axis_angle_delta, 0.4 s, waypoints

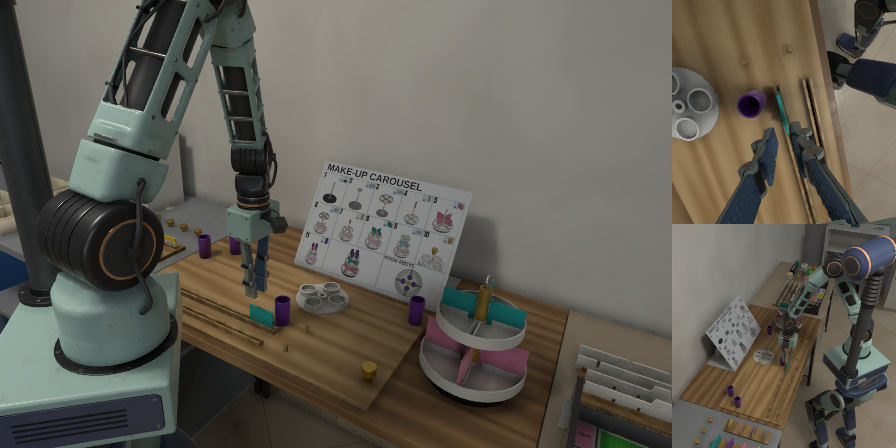R 240 304 112, 0 0 -100, -71 -71 0, 20. Base. Camera 159 -562 639, 25 88 -40, 97 -26 5

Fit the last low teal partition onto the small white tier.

position: -0.2 -0.1 -4.9; rotation: -0.17 0.23 -0.96 0.3
